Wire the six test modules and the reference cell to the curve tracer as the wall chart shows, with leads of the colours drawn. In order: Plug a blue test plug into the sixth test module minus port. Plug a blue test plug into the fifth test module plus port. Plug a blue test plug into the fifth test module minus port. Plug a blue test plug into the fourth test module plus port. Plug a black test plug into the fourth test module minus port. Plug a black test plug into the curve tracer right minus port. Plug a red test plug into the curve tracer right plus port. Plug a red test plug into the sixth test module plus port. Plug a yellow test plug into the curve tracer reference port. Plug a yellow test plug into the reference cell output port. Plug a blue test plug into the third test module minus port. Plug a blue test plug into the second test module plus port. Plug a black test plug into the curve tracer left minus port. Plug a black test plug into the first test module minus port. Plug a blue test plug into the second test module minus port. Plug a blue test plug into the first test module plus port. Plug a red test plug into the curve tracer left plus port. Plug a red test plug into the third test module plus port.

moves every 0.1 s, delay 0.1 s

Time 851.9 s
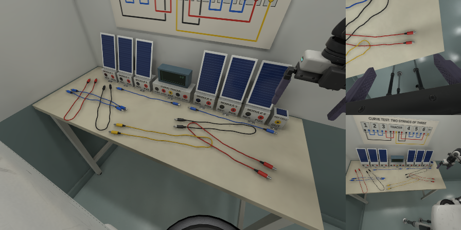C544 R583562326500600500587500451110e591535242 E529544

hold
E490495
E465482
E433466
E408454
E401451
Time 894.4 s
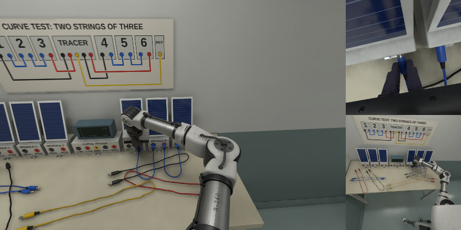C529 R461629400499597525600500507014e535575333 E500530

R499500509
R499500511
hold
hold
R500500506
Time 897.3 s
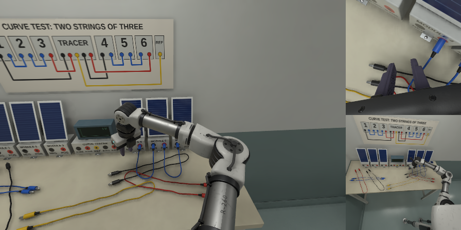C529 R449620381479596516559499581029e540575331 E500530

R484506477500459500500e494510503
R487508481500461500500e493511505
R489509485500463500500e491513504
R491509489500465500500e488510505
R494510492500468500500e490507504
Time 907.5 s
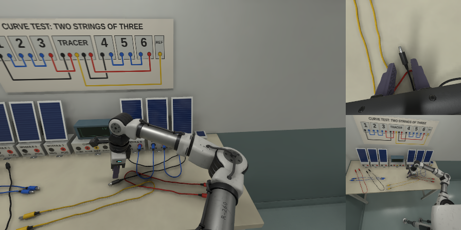C529 R445625358476597489458500591029e540584331 E500530

Re498500501
R500500500500499500500
hold
hold
R498509501500501500500
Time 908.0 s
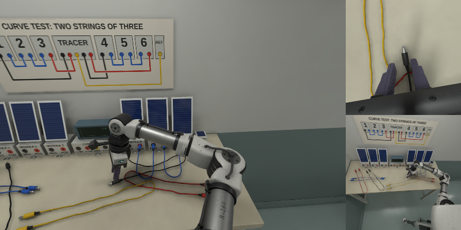C529 R445625358477597488454500589029e540583331 E500530

R497518502500502500500
R498525502500502500500
R499524502500502500500
R500519501
R500512500
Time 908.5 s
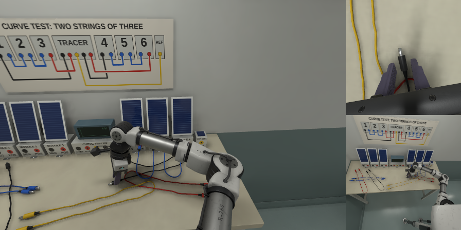C529 R444636359477597488456500590029e540589331 E500530

R500506500
hold
hold
R500500500500500500471
hold
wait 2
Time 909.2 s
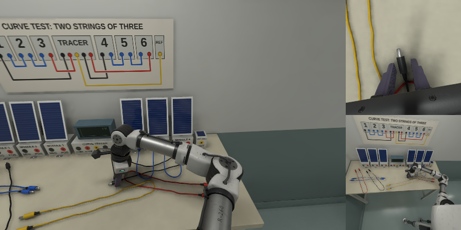C529 R444637359477597489456500590023e540590331 E500530

hold
hold
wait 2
R498489501500502500500e500491501
R497478503500505500500e499485502
R496473505500514500500e499483502
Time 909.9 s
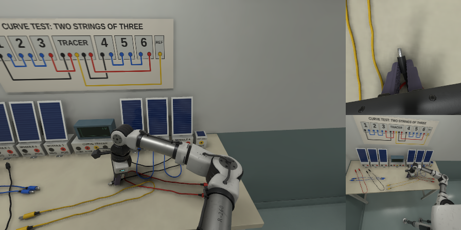C529 R443635359476597489458500591014e539587331 E500530

R496475506500524500500e500485501
R493476509500530500500e497484502
R489476513500533500500e494482504
R485481517500535500500e486480506
R482487521500537500500e482482507
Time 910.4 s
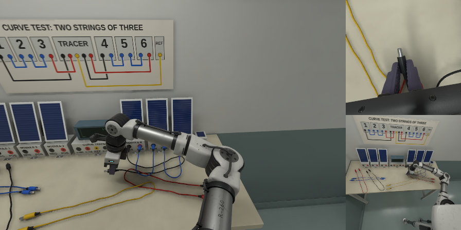C529 R439622364474597501504500600014e537579333 E500530

R481493523500538500500
R480497524500538500500
R480500524500539500500
R480500524500539500500e468489508
R480500524500538500500e466489507
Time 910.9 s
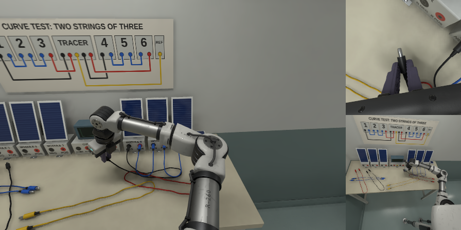C529 R429619376481597517567500574014e523572337 E500530

R480501524501536500500e464491506
R482504522501534500500e464496505
R484507520500532500500e466497503
R487511517500528501500
R491515514500522500500
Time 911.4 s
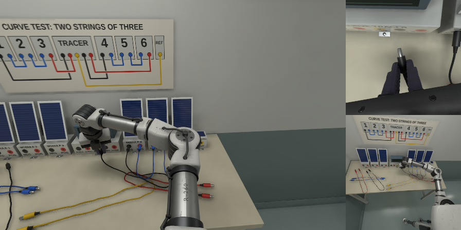C529 R420622388495597525598500521014e505570339 E500530

R495519510500512500500
R498519507
R499512503
hold
hold
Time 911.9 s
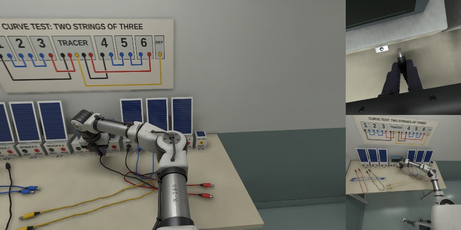C529 R418629392498597525600500507014e501574340 E500530

hold
hold
R500500503
R500500505
R500501505
R499501505
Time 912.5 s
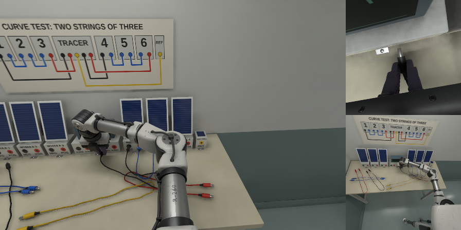C529 R418629393498597525600500507014e501574340 E500530

R499500505
R499499506501501500500
R500500506
R500500506
R500500507
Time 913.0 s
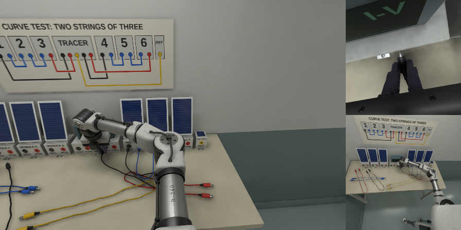C529 R418630396499597526600500506014e499575340 E500530

R499500508
R499500508
R499500508
R499500510
R499500510
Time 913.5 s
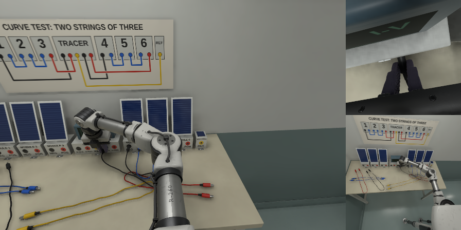C529 R418630398499597525600499506014e497575340 E500530

R500500508
R500500506
R500500504e502497500
R500500501e503495500
R500500499
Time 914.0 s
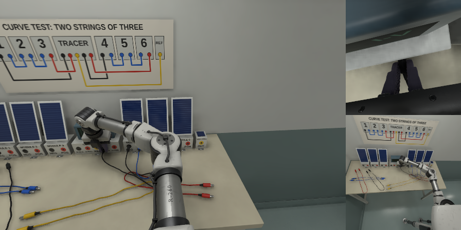C529 R418630398499597525600500506014e497574340 E500530

R500499498
hold
hold
R500499500
hold
hold
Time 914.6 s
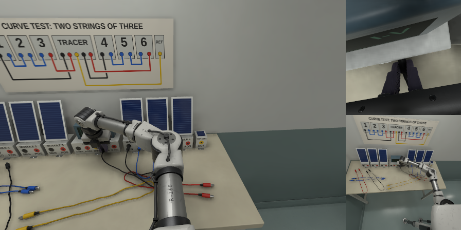C529 R418629398499597526600500506014e498574339 E500530

hold
R500499499500500500515
hold
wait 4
R501499500
R502488497
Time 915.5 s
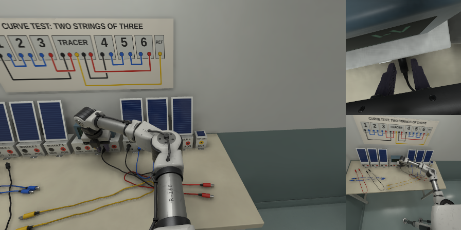C529 R418629398499597526600500506029e498574339 E500530

R508477493500502500500
R525475487500508500500
R544481481499515500500e543486497
R557491479499519500500e553488494
R562497478500521500500e556494491
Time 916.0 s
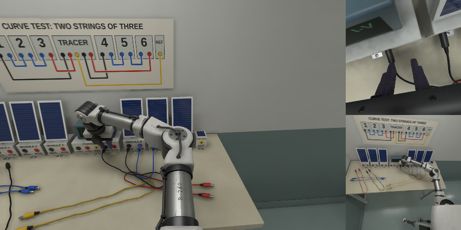C529 R431619392502597526600500491029e514568338 E500530

R564501478499522500500e555498488
R565500478499524500500e554496484
R565501478499525499500e552497481
R565501478499526499500e548497479
R565501478499526499500e547498476
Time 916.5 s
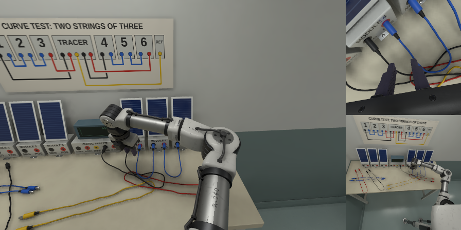C529 R463619380512596523588501452029e541566330 E500530

R565500478499526500500e547498472
R564500478499526500500e544498470
R564501478499527500500e542498467
R564501478499527500500e542499463
R565501478499526499500e539491459
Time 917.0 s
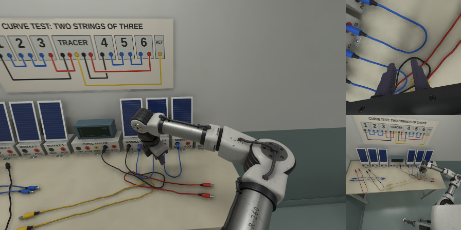C529 R496619368521597515557501418029e564565313 E500530

R565500478499525499500e534482456
R563501478499524499500e531485455
R557505480500523500500e527497459
R551510483500521500500e522502464
R538514487500520500500e515506475
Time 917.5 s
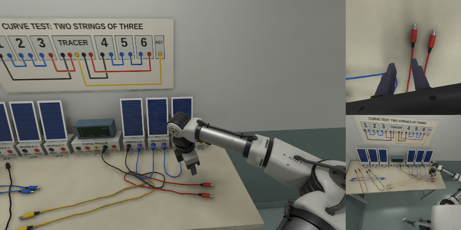C529 R528621357525597505517501401029e580561291 E500530

R525514491499517499500
R512509496499511499500
R505504499500504500500
hold
hold
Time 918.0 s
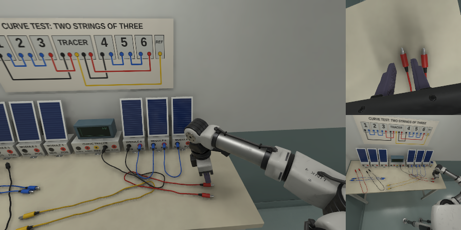C529 R538625354526597499496500400029e582563287 E500530

hold
hold
hold
R499500501
hold
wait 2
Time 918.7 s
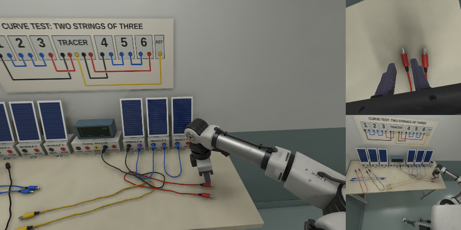C529 R537625354526597499497500400029e582563288 E500530

R500509500
R500519500
R499524500
R499524500
R500518500e499506503
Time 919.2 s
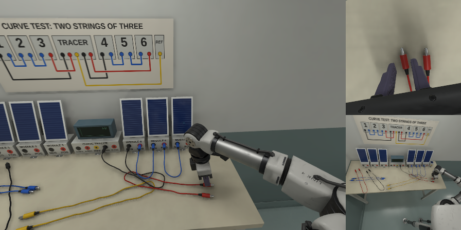C529 R537633354526597499497500400029e582568289 E500530

R500512499
R500505500
R500502500
hold
R500500500500500500471
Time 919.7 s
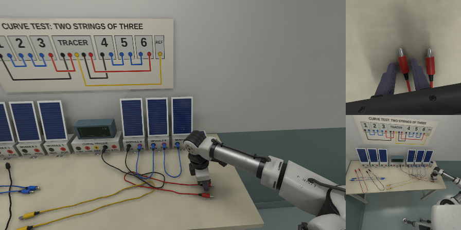C529 R537637354526597499497500400029e582569289 E500530

hold
hold
hold
hold
hold
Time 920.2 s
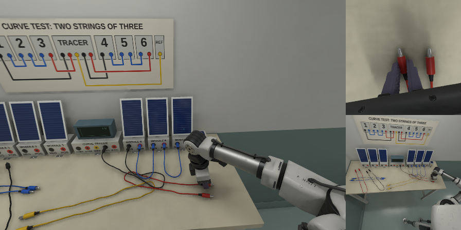C529 R537637354526597499497500400014e582569289 E500530

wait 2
R497487501500499500500
R493473502500496500500
R483460505500489500500
R471458509500482500500e487478515
R455470515500478500500e480483528
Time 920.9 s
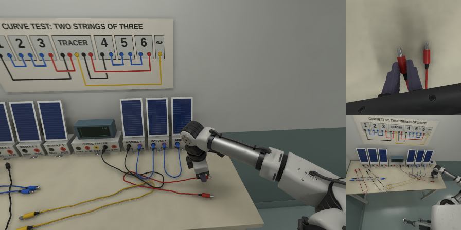C529 R530623357525597503511501401014e580562292 E500530

R443485519500476500500e473492539
R437496521500474500500e469499543
R436499521500473500500e466501542
R437500521500472500500e464501539
R437500521500471500500e463502536
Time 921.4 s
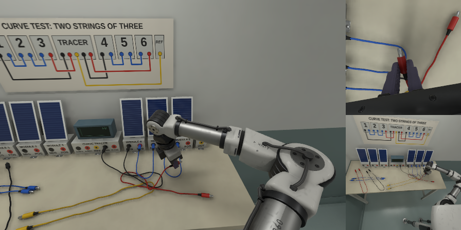C529 R499619367522597514555499417014e563560313 E500530

R436501521501471501500e462505533
R436500521501471501500e459504531
R436500521500471501500e458504528
R436499521500471500500e457504525
R436500521501472501500e454506523
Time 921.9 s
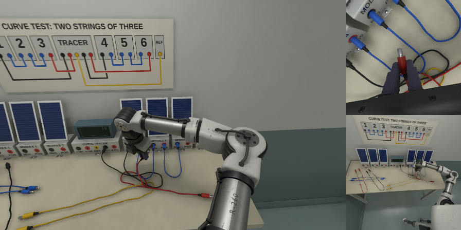C529 R466619379512597522590499456014e541562329 E500530

R436500521501473501500e453506520
R437500522501475501500e452505517
R439502521501477501500e450508515
R449511520501480501500e458512511
R463520517501484500500e469514507
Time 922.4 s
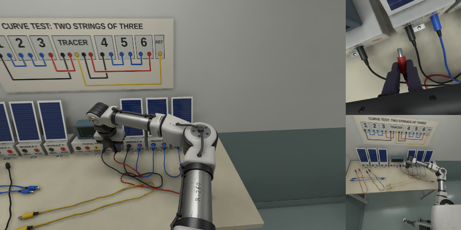C529 R434621389501597525600500498014e516566338 E500530

R480522513501491500500
R493519507
R500512503500500501500
hold
hold
